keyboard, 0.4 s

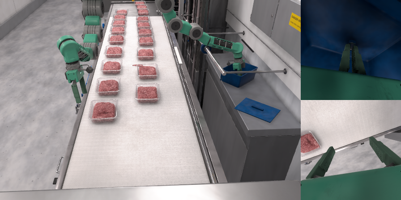R -336 697 1142, 14 98 -14, -2 -14 -99, 104. L 708 1034 1946, 21 96 -18, 65 0 76, 8. Base. Camera 2000, 0 54 84, 100 0 0

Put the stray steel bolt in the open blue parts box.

L> z22
